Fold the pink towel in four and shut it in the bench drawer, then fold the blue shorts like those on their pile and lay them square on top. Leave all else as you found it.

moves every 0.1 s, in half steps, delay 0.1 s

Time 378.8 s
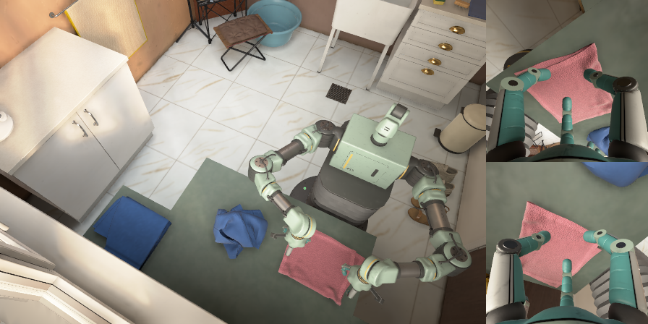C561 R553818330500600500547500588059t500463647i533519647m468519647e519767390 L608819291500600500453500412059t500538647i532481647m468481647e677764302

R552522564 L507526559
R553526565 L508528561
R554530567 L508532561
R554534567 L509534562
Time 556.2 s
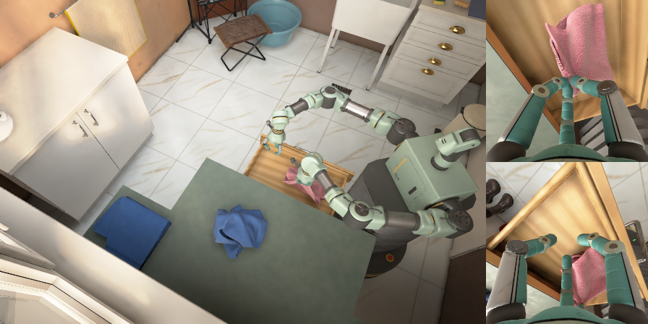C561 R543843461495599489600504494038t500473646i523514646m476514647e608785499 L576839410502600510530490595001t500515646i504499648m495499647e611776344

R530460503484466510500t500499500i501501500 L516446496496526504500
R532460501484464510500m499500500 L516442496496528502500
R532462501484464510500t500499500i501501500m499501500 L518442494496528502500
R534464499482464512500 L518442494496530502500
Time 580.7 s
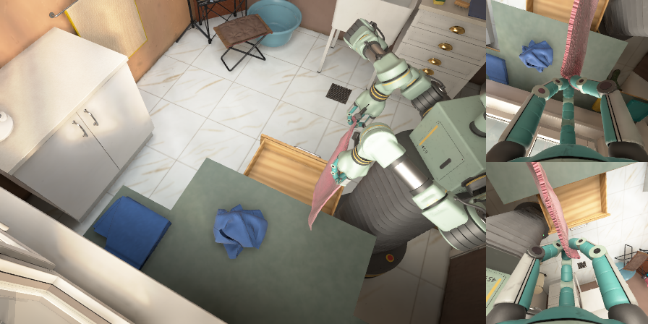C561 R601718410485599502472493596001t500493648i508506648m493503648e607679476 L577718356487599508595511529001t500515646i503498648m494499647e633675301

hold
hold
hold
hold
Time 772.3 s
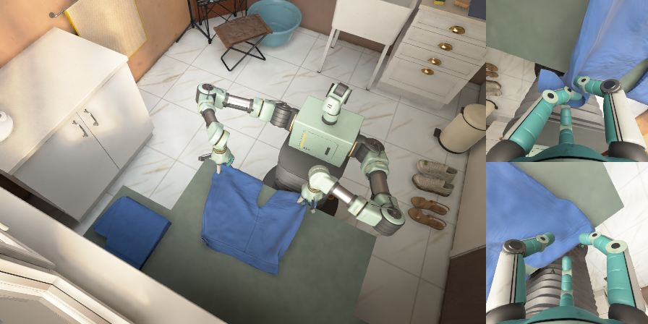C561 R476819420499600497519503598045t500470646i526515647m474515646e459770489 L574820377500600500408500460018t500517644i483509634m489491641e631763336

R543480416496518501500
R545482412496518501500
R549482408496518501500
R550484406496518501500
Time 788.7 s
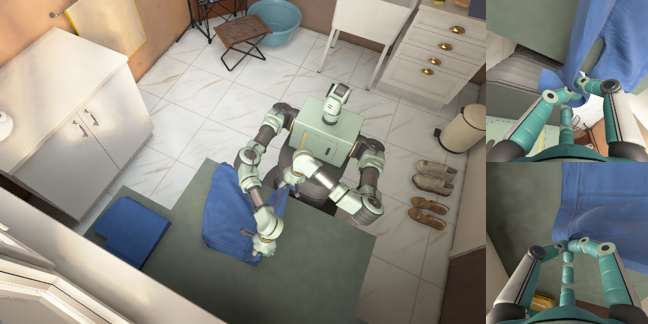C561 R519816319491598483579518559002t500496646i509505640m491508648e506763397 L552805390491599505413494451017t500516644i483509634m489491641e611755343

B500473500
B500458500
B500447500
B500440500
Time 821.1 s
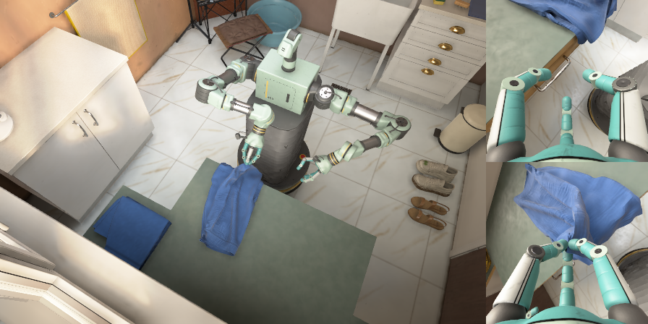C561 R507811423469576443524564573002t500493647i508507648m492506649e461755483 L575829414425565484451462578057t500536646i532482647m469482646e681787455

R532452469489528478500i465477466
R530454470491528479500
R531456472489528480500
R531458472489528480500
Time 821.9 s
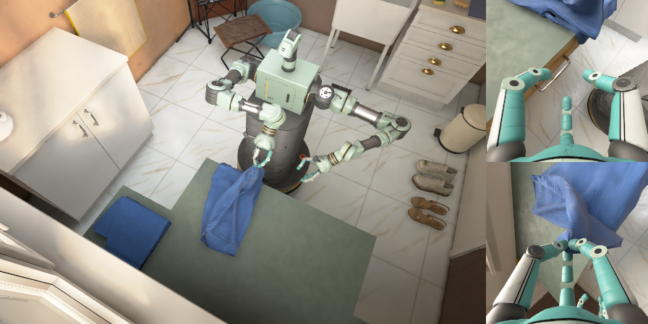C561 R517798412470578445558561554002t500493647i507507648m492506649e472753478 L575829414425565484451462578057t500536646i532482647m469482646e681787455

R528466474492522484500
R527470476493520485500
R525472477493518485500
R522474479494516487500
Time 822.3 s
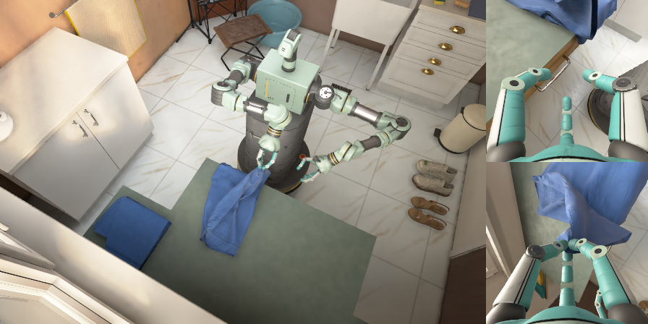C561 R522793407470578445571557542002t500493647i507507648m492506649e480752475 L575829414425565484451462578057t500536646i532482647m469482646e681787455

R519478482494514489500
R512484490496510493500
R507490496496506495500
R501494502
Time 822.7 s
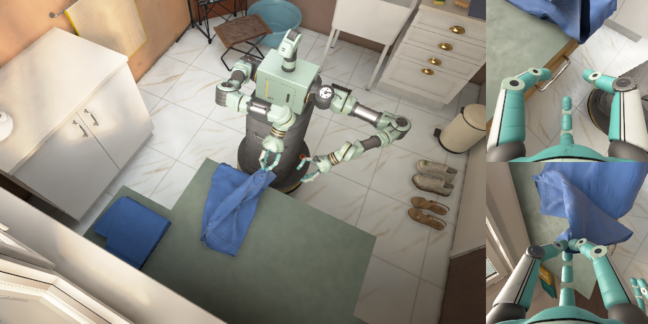C561 R525790404470578445576554537002t500493647i507507648m492506649e483751474 L575829414425565484451462578057t500536646i532482647m469482646e681787455

hold
hold
hold
hold
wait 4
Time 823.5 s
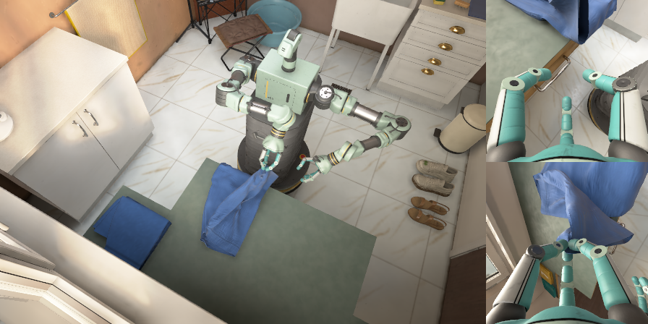C561 R525790404471578445576554536002t500493647i507507648m492506649e483752474 L575829414425565484451462578057t500536646i532482647m469482646e681787455

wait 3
R495504507499504498500e498498501
R490512513499506496500e491500502
R484522518498508494500e484498505
R479526522498508494500 L498498504
R476532525496510493500
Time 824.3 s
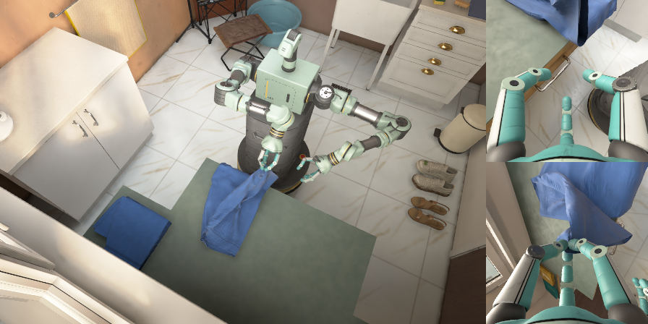C561 R523793406470578445579553533002t500493647i507507648m492506649e481751475 L575829414425565484451462578057t500536646i532482647m469482646e681787455

R475534526496512493500
R476538527495512491500
R474540529495512491500e465522505
R473544530495512491500e465516508
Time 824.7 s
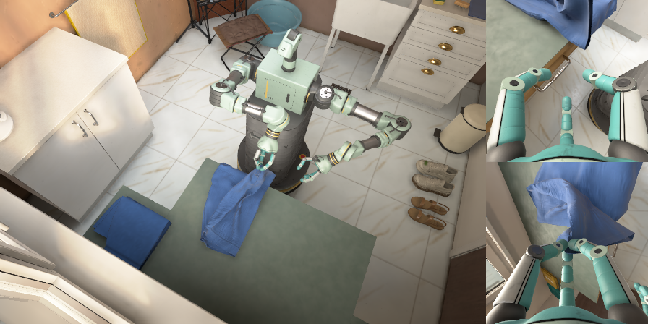C561 R519799410470578445583550526002t500493647i507507647m492506649e475754476 L575829414425565484451462578057t500536646i532482647m469482646e681787455

R470548532496512493500
R470548532496512493500
R470550532496512493500
R470548532495512491500e465526508
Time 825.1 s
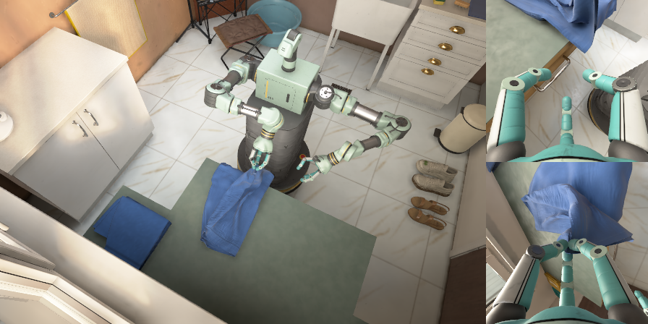C561 R515807414470578445586547520002t500493647i507507647m492506649e469757477 L575829415425564484451462578057t500536646i532482647m469482646e681787455

R471550534495512491500e468518511
R469546535495510491500
R469546535495510494500
R468542534495510494500
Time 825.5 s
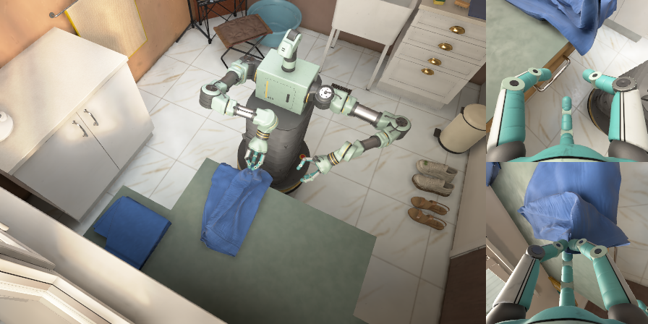C561 R510815419471578445589543513002t500493647i507507647m492506649e463760479 L575829415425565484451462578057t500536646i532482647m469482646e681787455

R468540534495510494500e469518512
R470538532495510494500e473508514
R470536532495510494500
R473532530496510495500
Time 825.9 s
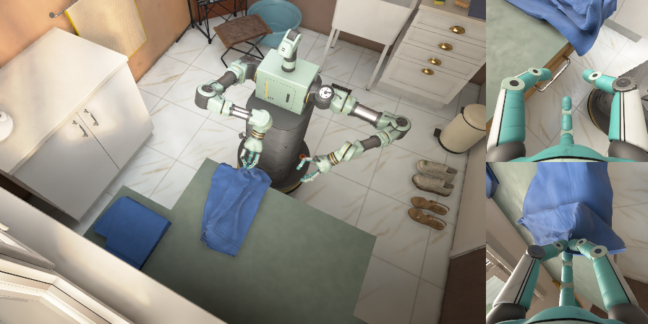C561 R506821424470578445591541508002t500493647i507507647m492506649e459762481 L575829414425565484451462578057t500536646i532482647m469482646e681787455

R473528527496508495500
R476524525496506495500e476514512
R479520522496506495500e480508511
R485512517e486502509
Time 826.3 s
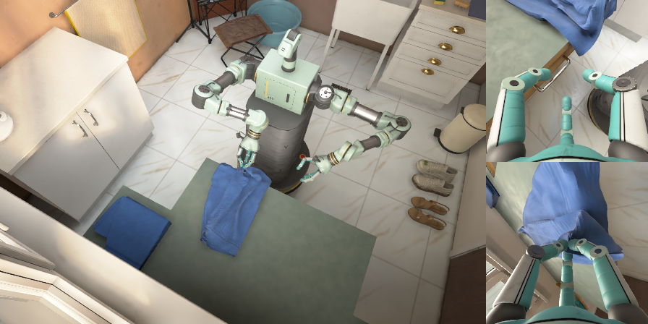C561 R502826428470577444592538503002t500493647i507507647m492506649e455765483 L575829414425565484451462578057t500536646i532482647m469482646e681787455

hold
hold
hold
R494498508500502500500
R486500514499504498500
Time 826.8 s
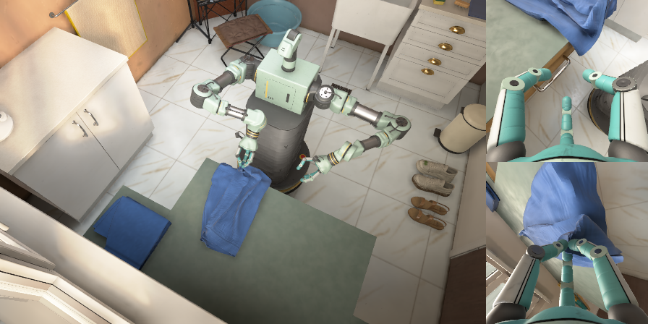C561 R500828429470577444593537501002t500493647i507507647m492506649e454765484 L575829414425565484451462578057t500536646i532482647m469482646e681787455

R478500523497504497500
R473502527496506495500
R468504531495506497500
R467506532495508497500
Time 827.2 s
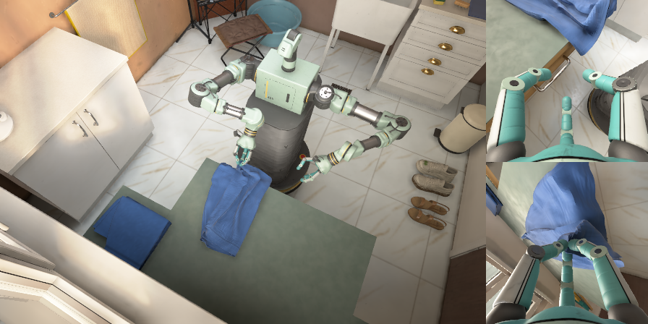C561 R497828432470577444593536499002t500493647i507507647m492506649e451765486 L575829414425565484451462578057t500536646i532482647m469482646e681787455

R467506535495508497500
R465508536495508494500
R465510536495506491500
R463512538494506489500
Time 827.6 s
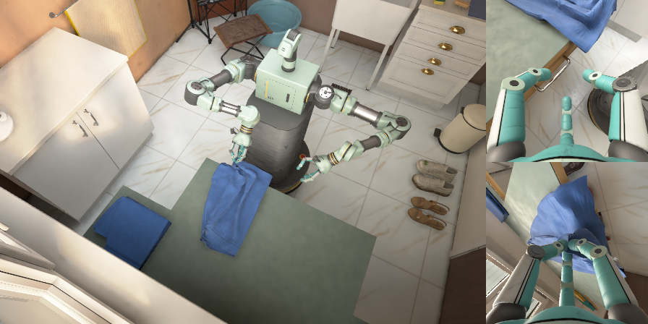C561 R491830438469576443594533493002t500493647i507507647m492506649e444767492 L575829414425564484451462578057t500536646i532482647m469482646e681787455

R465512536493504488500
R467514535491502486500
R468514531493502485500
R470516530493502485500e453532554
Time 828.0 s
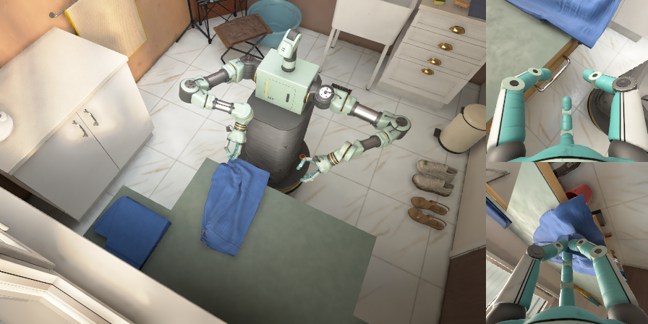C561 R486833443474576440596526490002t500493647i507507647m492506649e436772500 L575829415425564484451462578057t500536646i532482647m469482646e681787455

R475516526494502487500e460520548
R478514523494500489500e470514542
R487508516e477508529
Re487506516
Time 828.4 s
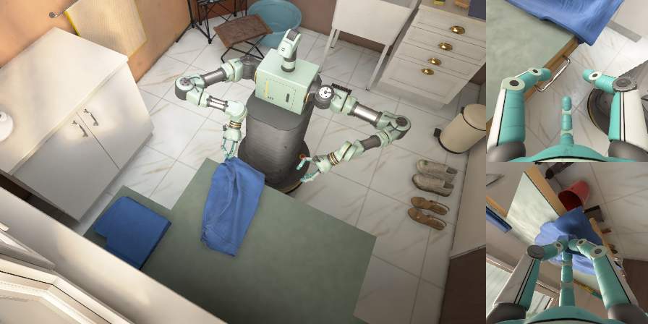C561 R482835446478575438597520489002t500493647i507507647m492505648e432775505 L575829415425565484451462578057t500536646i532482647m469482646e681787455

R497500505499500498500
hold
hold
hold
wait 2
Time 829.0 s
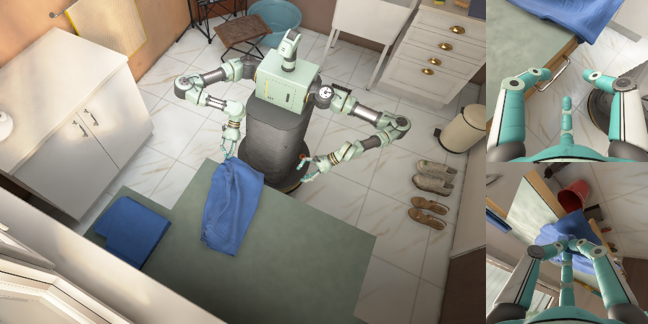C561 R482835447479575437598519489002t500493647i507507647m492505648e430775507 L575829414425565484451462578057t500536646i532482647m469482646e681787455

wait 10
R500504503499500498500e500492500
R500512503e503482497
R498520501499500496500e512464496
R498526501499498496500e519446492
R502528499498498494500e536414481
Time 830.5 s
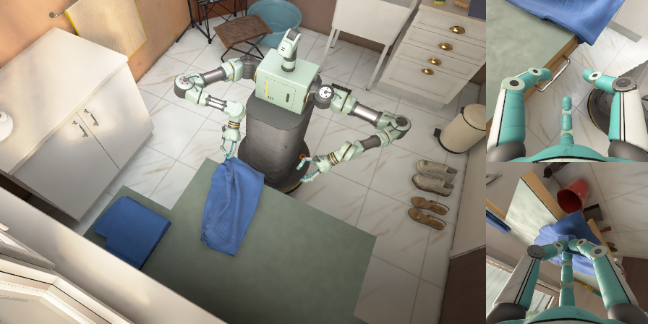C561 R482837447480575437598518490002t500493647i507507647m492505648e431773507 L575829415425565484451462578057t500536646i532482647m469482646e681787455

R498526501501498494500e552392475
R495518504e548410479
Re530446489
hold
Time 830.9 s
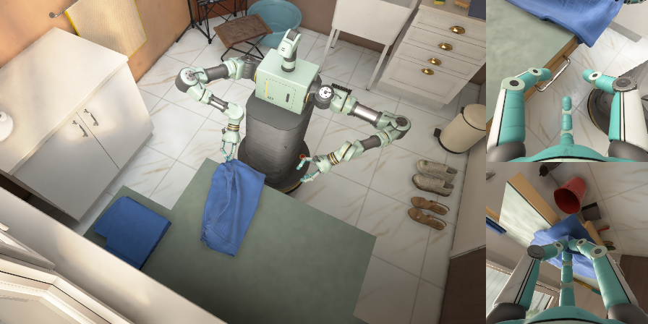C561 R482842446483575437598515491002t500493647i507507647m492505648e439756503 L575829414425564484451462578057t500536646i532482647m469482646e681787455

hold
hold
hold
R500498503
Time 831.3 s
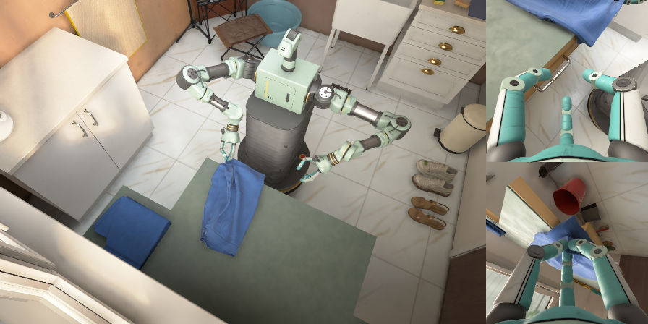C561 R482842446483576437598515491002t500493647i507507647m492505648e439756503 L575829415425565484451462578057t500536646i532482647m469482646e681787455

hold
R498498501500498500500t500525482i470480471m534480469
R498498501500498503500t500505493i489491488m514492487
Rt500480499i515505498m487507497
Rt500472500i524511500m478513499
Rt500470501i526514501m475516500
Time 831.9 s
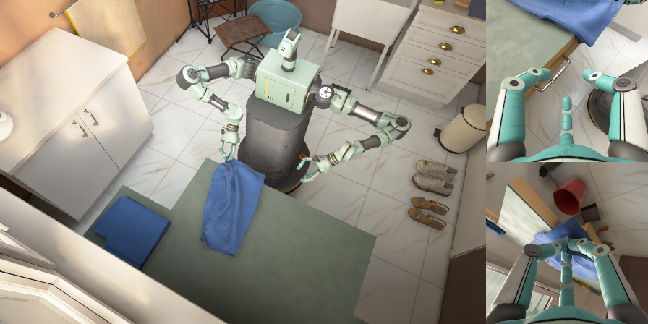C561 R481842446482575437598516492013t500484645i512507644m488506645e439756503 L575829415425565484451462578057t500536646i532482647m469482646e681787455

Rt500485501i517510501m484510501
Rt500496500i506504500m494503500
hold
Ri499499500
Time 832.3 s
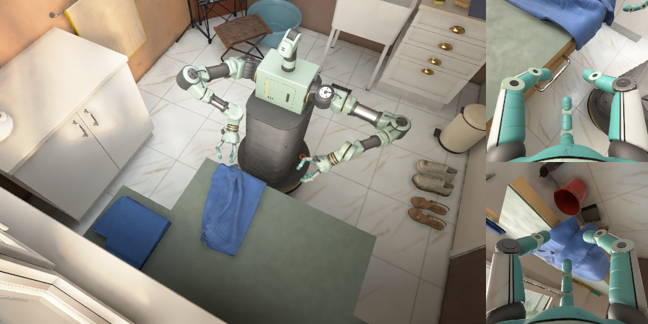C561 R481842446482575437598516492058t500463646i532519646m468518646e439756503 L575829415425565484451462578057t500536646i532482647m469482646e681787455

hold
hold
hold
hold
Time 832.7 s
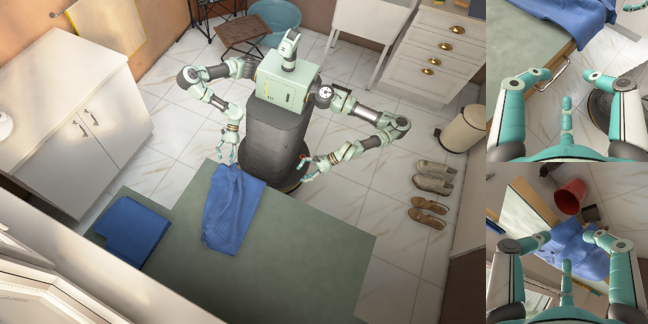C561 R481842446482575437598516492057t500463646i532518646m468518646e439756503 L575829414425565484451462578057t500536646i532482647m469482646e681787455

hold
hold
hold
hold
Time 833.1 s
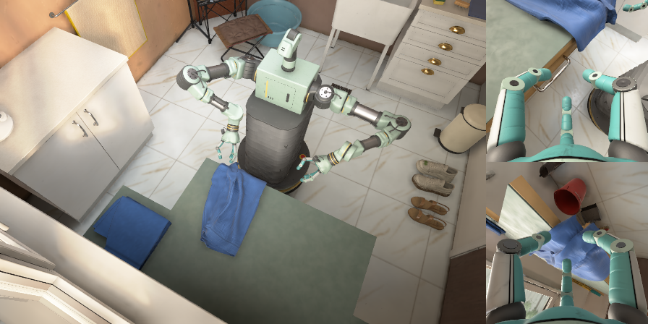C561 R481842446482575437598516492057t500463646i532518646m468518646e439756503 L575829414425565484451462578057t500536646i532482647m469482646e681787455

hold
hold
hold
hold
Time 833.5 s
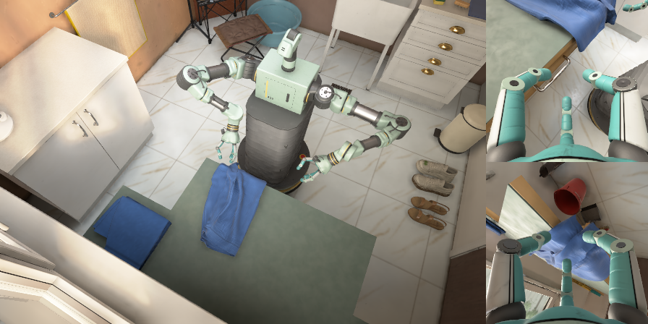C561 R481842446482575437598516492057t500463646i532518646m468518646e439756503 L575829414425565484451462578057t500536646i532482647m469482646e681787455

hold
hold
hold
hold
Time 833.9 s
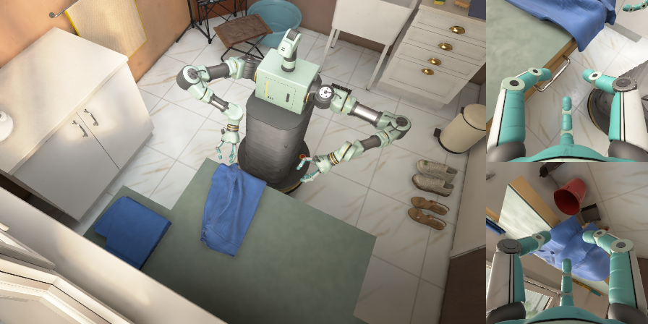C561 R481842446482575437598516492057t500463646i532518646m468518646e439756503 L575829414425565484451462578057t500536646i532482647m469482646e681787455

hold
hold
hold
hold
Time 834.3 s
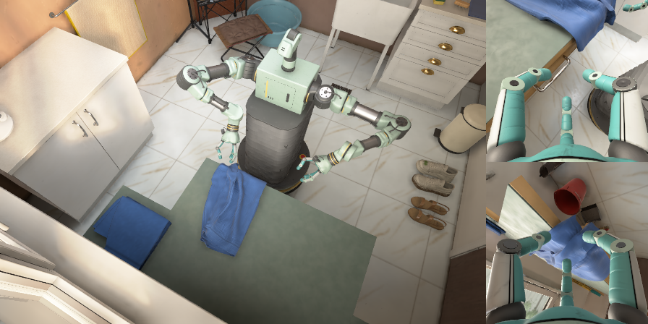C561 R481842446482575437598516492057t500463646i532518646m468518646e439756503 L575829414425565484451462578057t500536646i532482647m469482646e681787455

R499492506501492502500t500499500i501501500m499501500
R498486510503486503500
R494480512504482505500e481492534
R496478514502480506500e476496537
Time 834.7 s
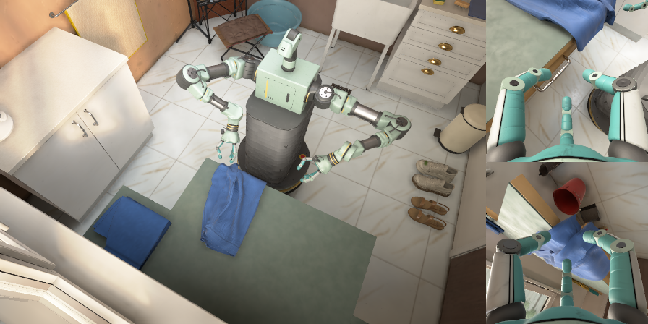C561 R481841447484576437598517496059t500463646i532519646m468519646e438754506 L575829414425565484451462578057t500536646i532482647m469482646e681787455

R496476514504476507500e474504541
R497476515504474507500e470508545
R494476515505472509500e468510549
R493478516505472509500e468512549
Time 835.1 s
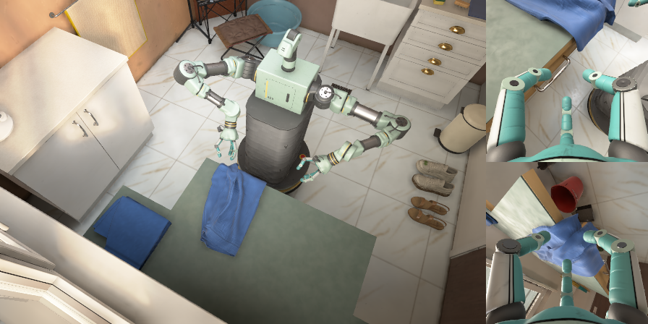C561 R481838449489577437597521509059t500462646i533519646m468519646e433755513 L575829415425565484451462578057t500536646i532482647m469482646e681787455

R493480516505470509500e468516549
R493482516505470509500e470518548
R494486518502468512500e473520546
R491488518500468516500e474524541
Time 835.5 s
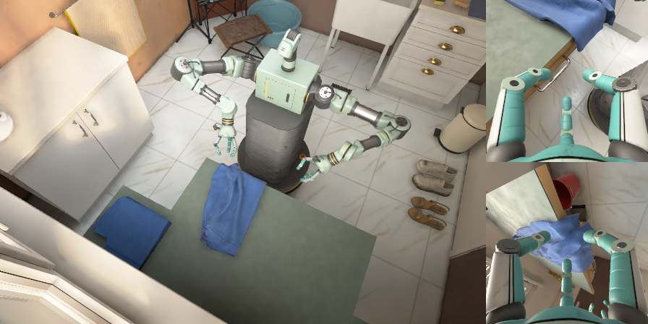C561 R480835451496578438593525525059t500462646i533519646m468519646e428757521 L575829415425564484451462578057t500536646i532482647m469482646e681787455

R492490519498468517500e474526541
R491490520497468518500e474530541
R489492522497466518500t500504499i495497499m505497499
R488492523495466519500t500499500i500500501m500500501e478520546
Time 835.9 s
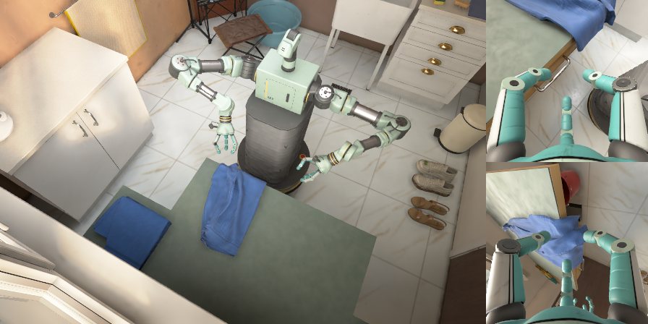C561 R479834453499578437586533539059t500462646i533519646m468519646e425760526 L575829415425565484451462578057t500536646i532482647m469482646e681787455

R486492521495464519500t500500501e481518549
R486492524495464519500i502501501m498501501e480524552
R485492523495464519500e482524554
R486492524496462521500e483516555
